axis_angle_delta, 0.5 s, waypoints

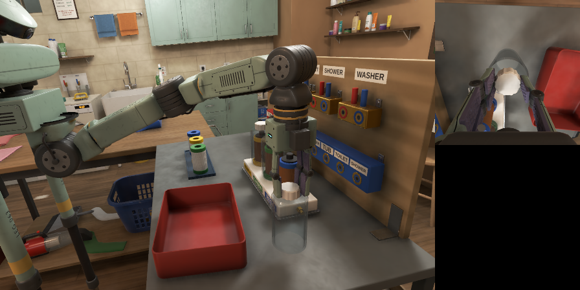R 789 -285 147, 0 0 -100, -100 -9 0, 42. Base. Camera 597 -746 435, 9 93 -35, 99 -13 -9

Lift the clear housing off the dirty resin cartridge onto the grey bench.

position: 0.0 0.0 -0.1; rotation: -0.33 0.94 0.09 0.2; gripper: 5.8
base: 0.0 0.0 0.0
